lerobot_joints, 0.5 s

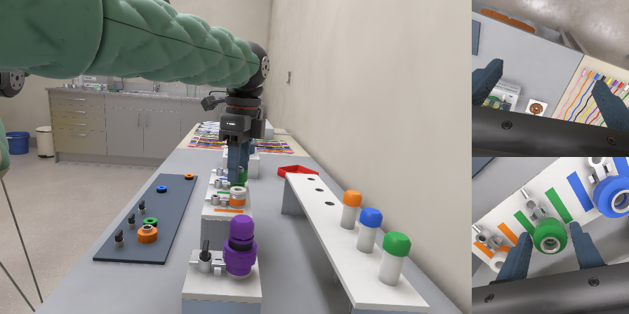R joints 102 47 -99 102 -83 88 -98, 793 -230 152, 0 0 -100, 48 88 0, 47. L joints -8 118 27 121 -57 89 -140, 557 416 368, 0 0 -100, 0 100 0, 110. Torso joints 571. Base. Camera 701 -782 335, 15 95 -26, 99 -13 7
{"right_j1.pos": 102.2, "right_j2.pos": 46.9, "right_j3.pos": -99.5, "right_j4.pos": 101.6, "right_j5.pos": -82.6, "right_j6.pos": 87.5, "right_j7.pos": -97.6, "right_grip.pos": 43, "left_j1.pos": -8.2, "left_j2.pos": 118.5, "left_j3.pos": 27.2, "left_j4.pos": 120.9, "left_j5.pos": -57.3, "left_j6.pos": 89.1, "left_j7.pos": -140.3, "left_grip.pos": 100, "t1.pos": 571.4, "forward.pos": 0.0, "left.pos": 0.0, "turn_left.pos": 0.0}

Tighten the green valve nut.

{"right_j1.pos": 100.3, "right_j2.pos": 47.0, "right_j3.pos": -97.0, "right_j4.pos": 101.4, "right_j5.pos": -83.3, "right_j6.pos": 89.1, "right_j7.pos": -158.1, "right_grip.pos": 43, "left_j1.pos": -8.3, "left_j2.pos": 118.4, "left_j3.pos": 27.1, "left_j4.pos": 121.0, "left_j5.pos": -57.4, "left_j6.pos": 89.0, "left_j7.pos": -140.3, "left_grip.pos": 100, "t1.pos": 572.4, "forward.pos": 0.0, "left.pos": 0.0, "turn_left.pos": 0.0}
